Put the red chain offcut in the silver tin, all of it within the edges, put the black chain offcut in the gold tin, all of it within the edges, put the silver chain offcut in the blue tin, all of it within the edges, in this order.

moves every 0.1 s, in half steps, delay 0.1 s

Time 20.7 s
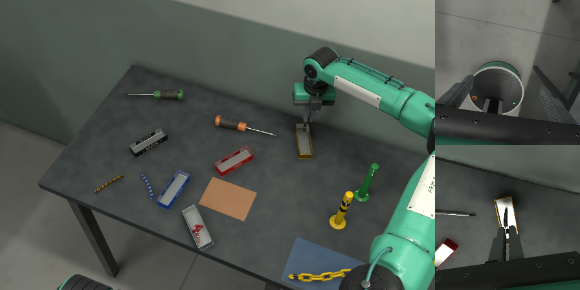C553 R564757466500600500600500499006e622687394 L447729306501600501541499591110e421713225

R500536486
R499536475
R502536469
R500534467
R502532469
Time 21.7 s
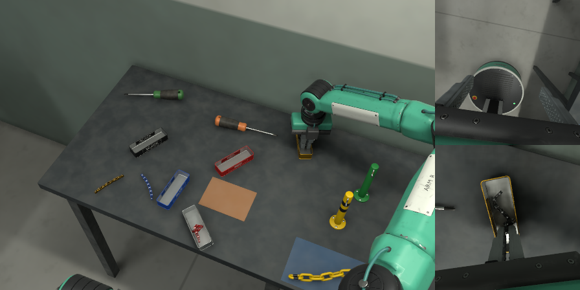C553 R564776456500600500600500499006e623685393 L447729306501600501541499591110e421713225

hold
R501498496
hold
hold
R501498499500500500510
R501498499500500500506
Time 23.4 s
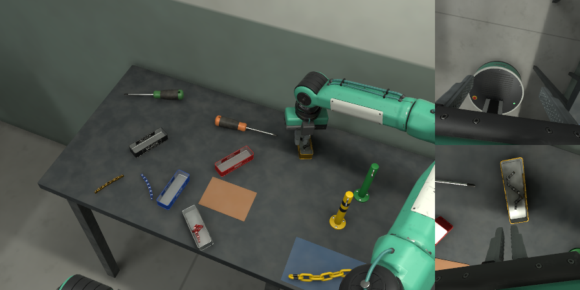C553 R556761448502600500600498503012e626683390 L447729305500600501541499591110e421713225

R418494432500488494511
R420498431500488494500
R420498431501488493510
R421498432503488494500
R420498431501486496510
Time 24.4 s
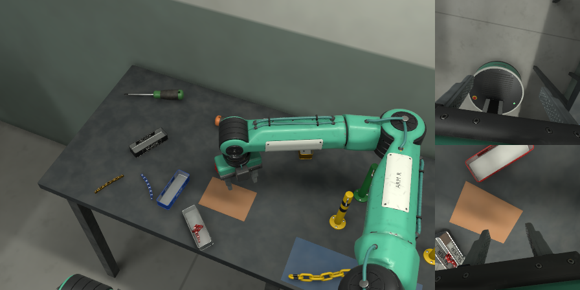C553 R512760411513599504595486527059e600700406 L447729306501600501541499591110e421713225

R421500432503488494500e400546519
R420502431501488496500e397540513
R421506432501490496500
R427514437501492496500
R439520445503494497500
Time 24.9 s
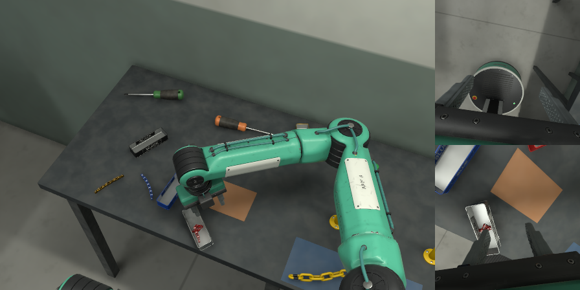C553 R490762394518598508591481537059e573713410 L447729306501600501541499591110e421713225

R461520463501496499500
R481518479
R494510492500498500500
R498502496
hold
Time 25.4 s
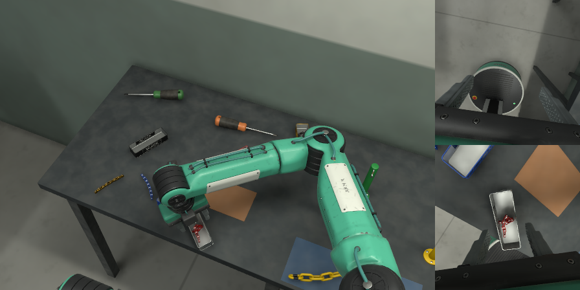C553 R482767387519598509589479539059e560718409 L447729306500600501541499591110e421713225

hold
R503510500
R506526500
R507534501499502501500
R507532501
R506522500
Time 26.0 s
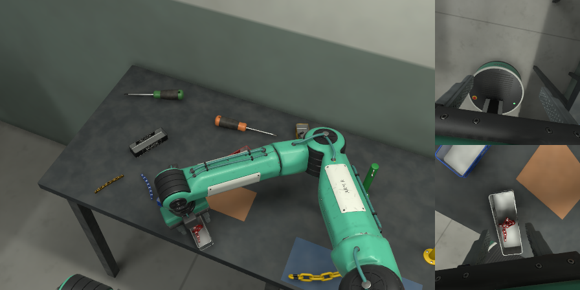C553 R483772387519598508590479539059e562720409 L447729306501600501541499591110e421713225

R504514498
R503506497
hold
R501498499
R501498499500500500497
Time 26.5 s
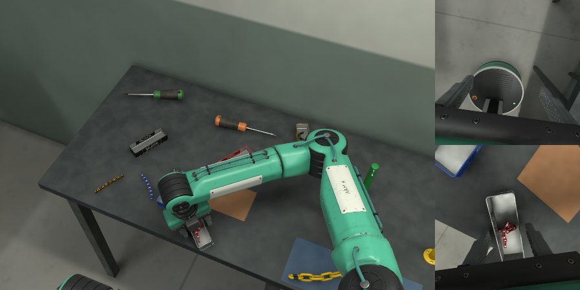C553 R484776388518598508590480539059e563721409 L447729306501600501541499591110e421713225

hold
R501496499500500500497
hold
R500498497500500500497
R500498497
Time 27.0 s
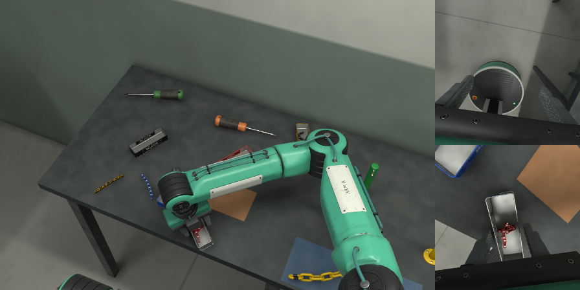C553 R484776388518598508590480539050e563721409 L447729306501600501541499591110e421713225

R501498499500500500497
hold
R501498499501502501497
hold
R501496496500500500497
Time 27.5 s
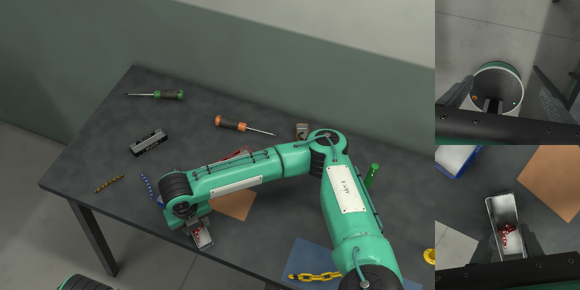C553 R484776388518598508590480538044e563721409 L447729306501600501541499591110e421713225

hold
R500498497500500500497
hold
R501498499501500499497
hold
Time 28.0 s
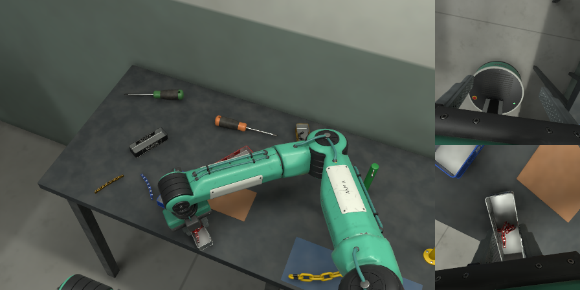C553 R483776388518598508590480538040e563721409 L447729306501600501541499591110e421713225

hold
R501492499
R499486499499496501500
R490480499496488507500
R479480499495480511500
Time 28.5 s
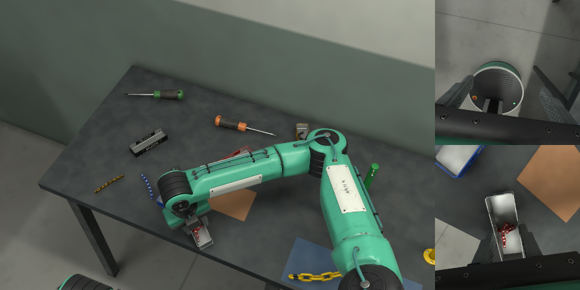C553 R483774388518598508589481541040e563721409 L447729306501600501541499591110e421713225

R475486501493474513500
R472494501492472514500
R470500502492472514500
R470504502492472512500
R479512499493478510500e500500500
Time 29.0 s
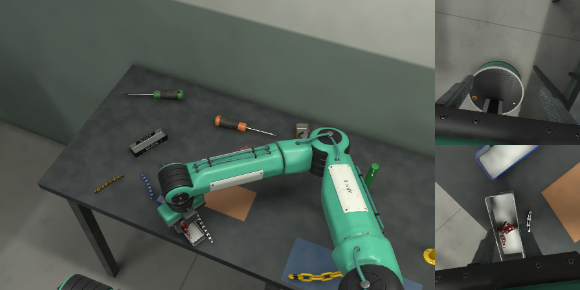C553 R476773389504600503578495562040e564720409 L447729306501600501541499591110e421713225

R489518498496486507500
R497516500497494503500
R500510497
hold
hold
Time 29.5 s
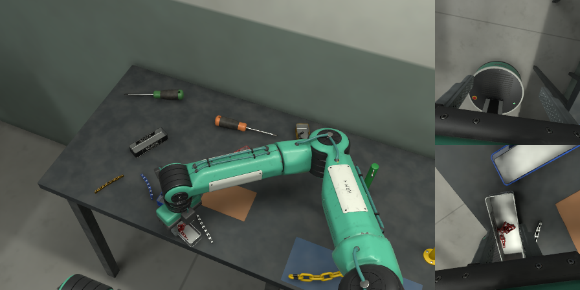C553 R473777389500600500572500569040e564720409 L447729306501600501541499591110e421713225

R501498499
hold
hold
hold
R503500497500500500516
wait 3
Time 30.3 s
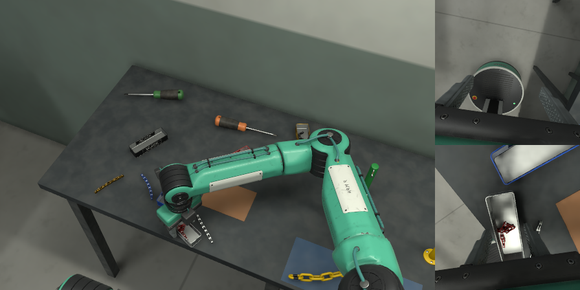C553 R473777389500600499572500569056e564720409 L447729306501600501541499591110e421713225

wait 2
R501476499
R507454496501500501490
R535444483
R567450469501500499490
R584480466501500499500
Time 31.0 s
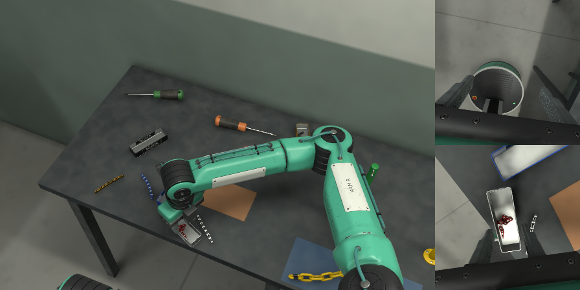C553 R476770388499600500572500569046e567718409 L447729306501600501541499591110e421713225

R581514466
R557526477
R529524486
R510514493
R504504496
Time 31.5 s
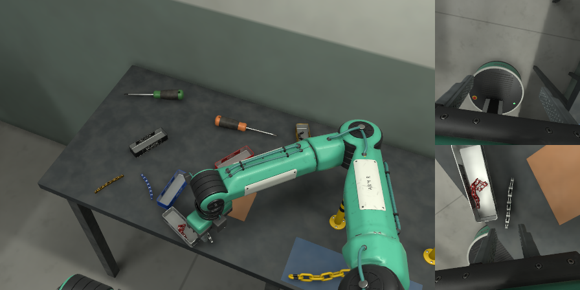C553 R493771381500600501572500569035e581713409 L447729306501600501541499591110e421713225

hold
hold
R500510500500502500500
R499524504
R499530501500502500500
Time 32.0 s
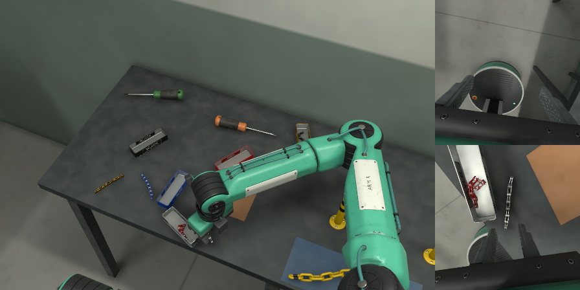C553 R493774381500600500573500568035e581714409 L447729306501600501541499591110e421713225

R500528500
R501522499
R500514497
R500506497
hold
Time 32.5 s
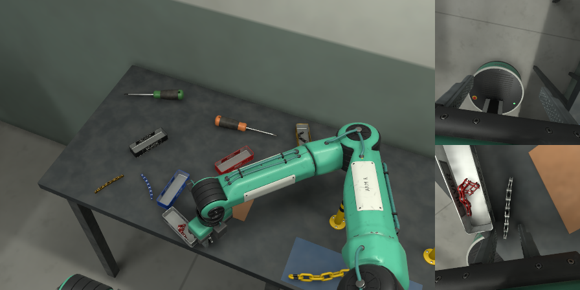C553 R493780382500600500573500568035e581716409 L447729306501600501541499591110e421713225

R501500499500500500465
hold
hold
hold
hold
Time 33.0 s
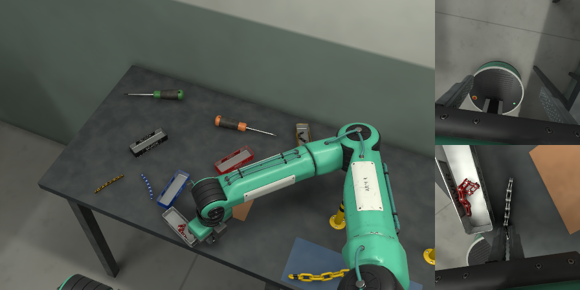C553 R493780382500600500573500568006e581716409 L447729306501600501541499591110e421713225

hold
R500476497
R500448497500502500500
R499410501500514500500
R496388510500530500500e490470505
R481394535500550500500
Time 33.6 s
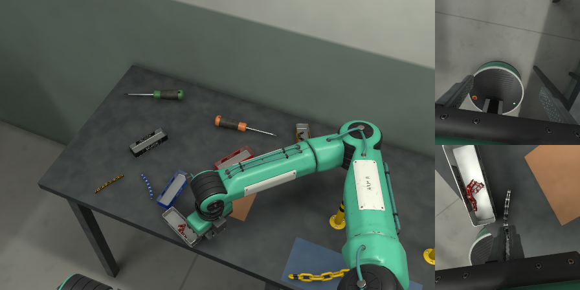C553 R492770382500600500576500565006e581713409 L447729306501600501541499591110e421713225

R464418559500568500500
R452454575500576500500
R446482584501578501500
R445496588501578501500
R445498591501576501500
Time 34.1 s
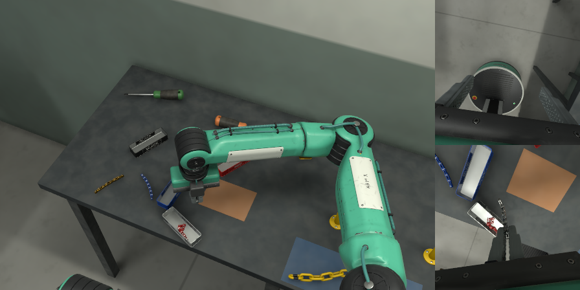C553 R482752398500600500600500509006e574711410 L447729306501600501541499591110e421713225

R445500588501570501500
R448506582501558501500
R462510561501538501500
R479512535501518501500
R492506514
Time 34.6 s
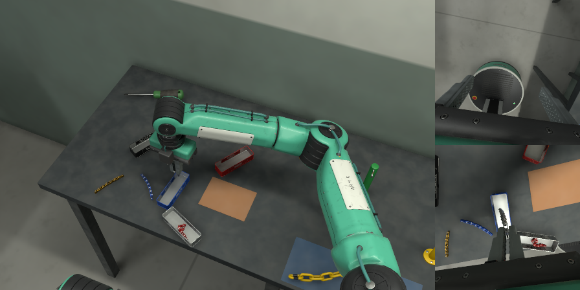C553 R469754421500600499589499454006e560714410 L447729306501600501541499591110e421713225

hold
R500498497501500501500
hold
hold
hold
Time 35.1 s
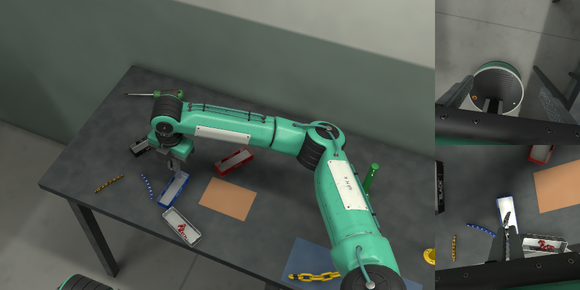C553 R468755423499600500587500451006e559715410 L447729306501600501541499591110e421713225

hold
hold
hold
hold
hold
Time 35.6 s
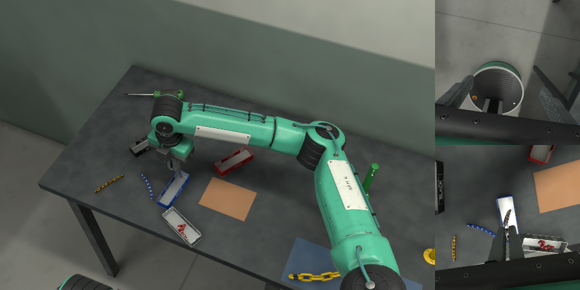C553 R468755423499600500587500452006e559715410 L447729306501600501541499591110e421713225

hold
hold
hold
hold
hold
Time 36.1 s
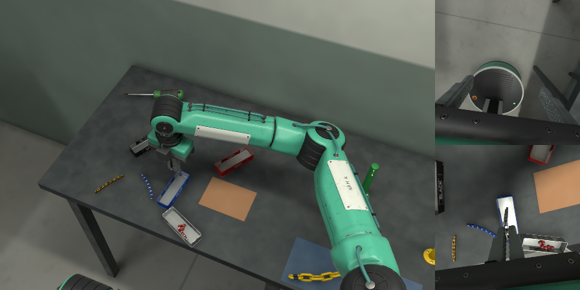C553 R468755423499600500587500452006e559715410 L447729306501600501541499591110e421713225

hold
hold
hold
hold
hold
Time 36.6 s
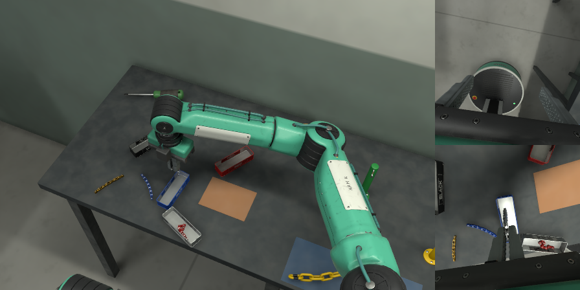C553 R468755423499600500587500452006e559715410 L447729306501600501541499591110e421713225

hold
hold
hold
hold
hold
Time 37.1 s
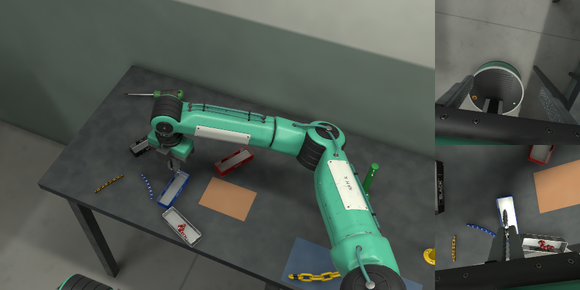C553 R468755423499600500587500452006e559715410 L447729306501600501541499591110e421713225

hold
hold
hold
hold
hold
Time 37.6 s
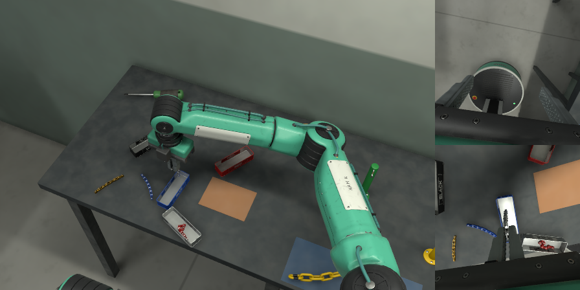C553 R468755423499600500587500452006e559715410 L447729306501600501541499591110e421713225

hold
hold
hold
R503514497e497500500
R503530497501500499500e499506499
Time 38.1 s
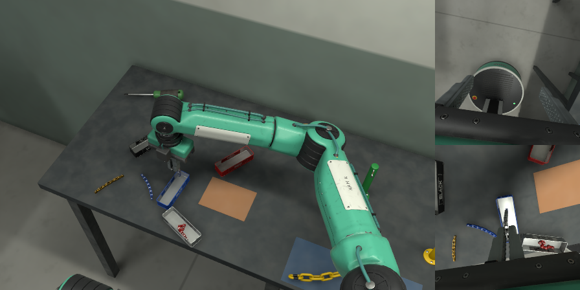C553 R468755423499600500587500452006e559715410 L447729306501600501541499591110e421713225

R501538496e499508499
R498542493e497514497
R494544483
R488542472
R485538469
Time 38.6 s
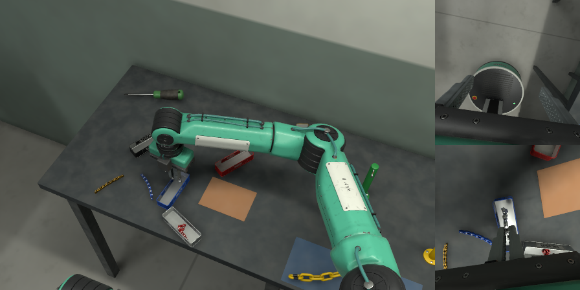C553 R467766421500600500587500451006e559717409 L447729306501600501541499591110e421713225

R486536471
R488532475
R491528478
R494518483
R497510489
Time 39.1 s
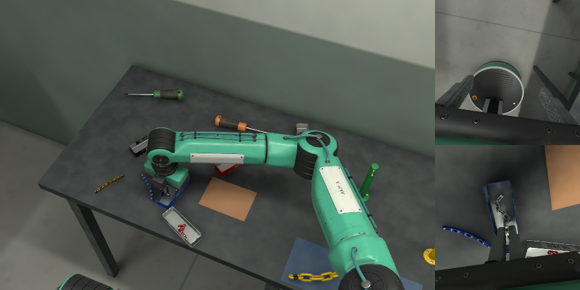C553 R464776414500600500587500451006e556722408 L447729306501600501541499591110e421713225

hold
R500498497
hold
hold
R500498497500500500510
R500498497500500500506
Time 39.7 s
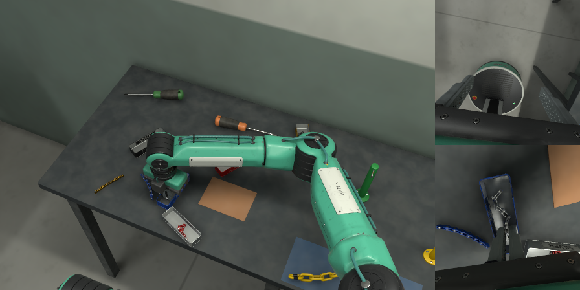C553 R463778413500600500587500452006e556723408 L447729306501600501541499591110e421713225

hold
hold
R501494499
R501478499
R503456497
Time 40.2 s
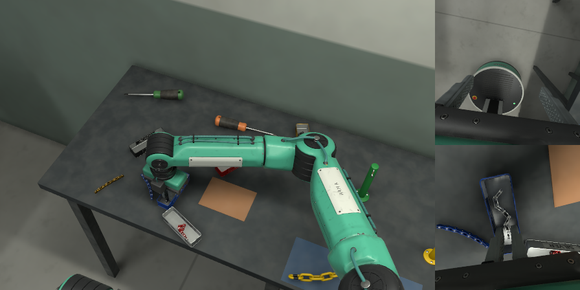C553 R463777413500600500587500452012e556723408 L447729306501600501541499591110e421713225

R504428496
R507406493
R514398485e499464507
R519400480
R526410475
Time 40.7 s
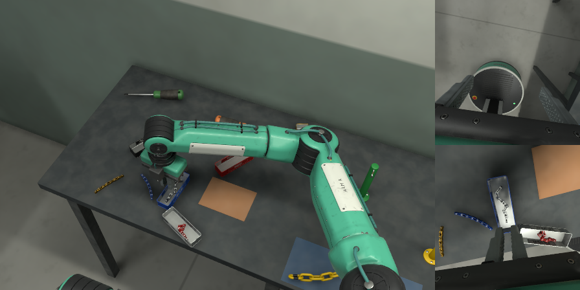C553 R464758412500600500587500451012e556716409 L447729306501600501541499591110e421713225

R529426472
R523448478
R515468484
R507484490
hold
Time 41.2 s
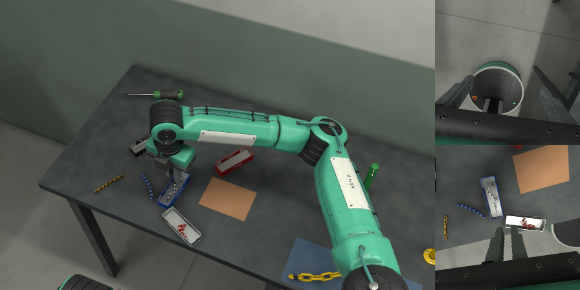C553 R470741406500600500587500452012e559711410 L447729306501600501541499591110e421713225

hold
hold
hold
hold
hold
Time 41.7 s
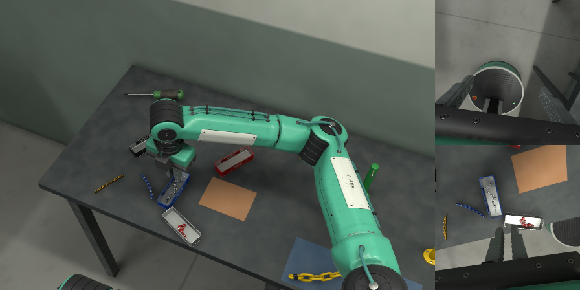C553 R470741406500600500587500452012e559711410 L447729306501600501541499591110e421713225

hold
hold
hold
hold
hold
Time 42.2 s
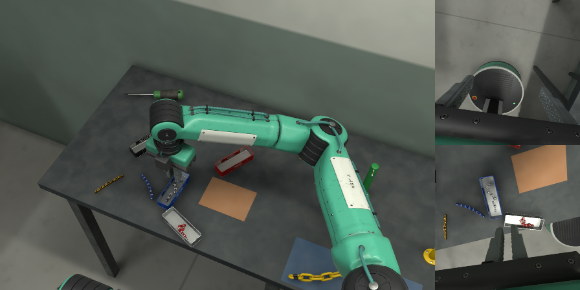C553 R470741406500600500587500452012e559711410 L447729306501600501541499591110e421713225

done
